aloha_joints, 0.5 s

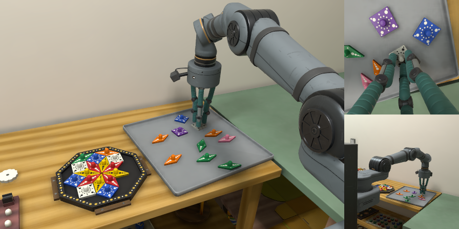R joints 5 2 72 40 -23 80 35, 732 -78 30, 2 0 -100, 91 42 2, 21. Torso joints 762. Base. Camera -10 365 535, 79 -37 -49, -41 -91 3
[0.084, 0.043, 1.249, 0.694, -0.393, 1.396, 0.612, 0.16, 0.762, 0.000, 0.000, 0.000]

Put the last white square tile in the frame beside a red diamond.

[0.083, 0.045, 1.240, 0.706, -0.392, 1.390, 0.614, 0.07, 0.762, 0.000, 0.000, 0.000]
